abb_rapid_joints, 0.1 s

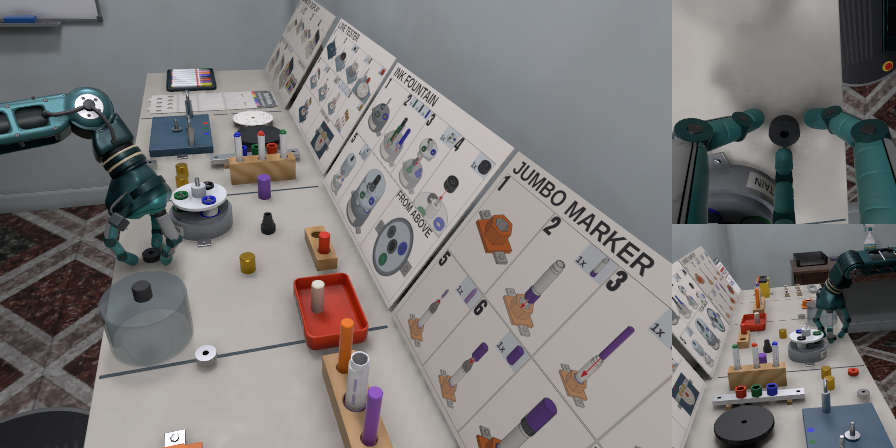R joints -14 -4 96 -36 -73 -114, 393 12 858, 0 0 -100, -68 74 0, 44, tips 0 -30 152, 26 15 152, -26 15 153. Torso joints 825. Camera 447 -706 1361, 31 78 -55, 94 -34 4
MoveAbsJ [-13.5,-4.4,95.9,-36.1,-72.9,-113.7], vmax, fine, tool0;
g_MoveTo 44.1;
Set_thumb [0.0,-30.5,152.2];
Set_index [26.4,15.3,152.4];
Set_middle [-26.1,15.0,152.6];
Set_torso [824.8];

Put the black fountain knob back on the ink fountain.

MoveAbsJ [-13.5,-4.4,96.0,-36.1,-73.0,-113.7], vmax, fine, tool0;
g_MoveTo 36.8;
Set_thumb [0.0,-25.5,152.2];
Set_index [21.9,12.8,152.4];
Set_middle [-20.6,12.1,152.6];
